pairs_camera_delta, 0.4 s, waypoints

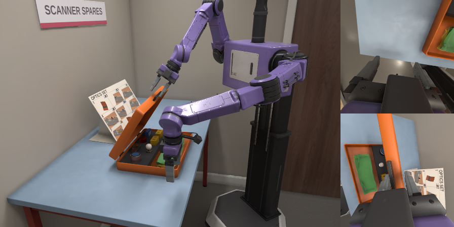R -64 -102 1169, -56 82 10, -83 -56 1, 41. L 13 210 929, 3 91 40, 24 -40 89, 94. Base. Camera 1453, -2 -93 -36

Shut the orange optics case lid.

R: position x=-2 y=+0 z=+0 rotation rx=+0.1 ry=+0.0 rz=-0.1 grip=-1 | L: position x=-2 y=-1 z=+1 rotation rx=-0.6 ry=+0.4 rz=+0.2 | base forward=+0 left=+0 turn_left=+0.0
